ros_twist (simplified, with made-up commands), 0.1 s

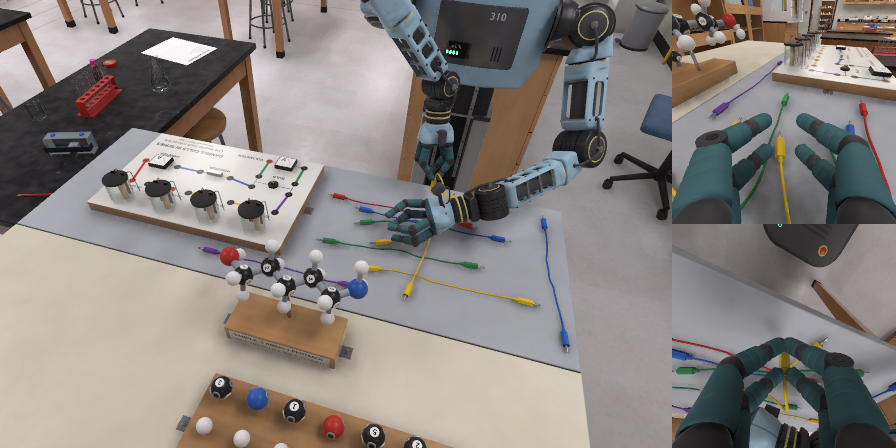R 296 -31 921, 25 12 -96, -42 91 0, 0, tips 19 -5 130, 19 6 130, -19 9 132, -19 -8 132. L 505 -88 906, 32 -90 -31, -94 -34 0, 23, tips 19 20 131, 19 -20 131, -19 -20 131, -19 20 131. Base. Camera 1200 -27 1585, -68 -20 -70, -29 96 2

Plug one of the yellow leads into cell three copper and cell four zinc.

right_twist: {linear: {x: 0.000, y: 0.000, z: 0.000}, angular: {x: 0.00, y: 0.00, z: 0.00}}
right_gripper: {position: 0.000}
right_thumb: {thumb_x: 0.000, thumb_y: 0.000, thumb_z: 0.000}
right_index: {index_x: 0.000, index_y: 0.000, index_z: 0.000}
right_middle: {middle_x: 0.000, middle_y: 0.000, middle_z: 0.000}
right_ring: {ring_x: 0.000, ring_y: 0.000, ring_z: 0.000}
left_twist: {linear: {x: 0.009, y: -0.006, z: -0.024}, angular: {x: 0.00, y: 0.00, z: 0.09}}
left_gripper: {position: 0.022}
left_thumb: {thumb_x: 0.000, thumb_y: -0.023, thumb_z: 0.000}
left_index: {index_x: 0.000, index_y: 0.021, index_z: 0.000}
left_middle: {middle_x: 0.000, middle_y: 0.021, middle_z: 0.000}
left_ring: {ring_x: 0.000, ring_y: -0.021, ring_z: 0.000}
cmd_vel: {linear: {x: 0.000, y: 0.000}, angular: {z: 0.00}}
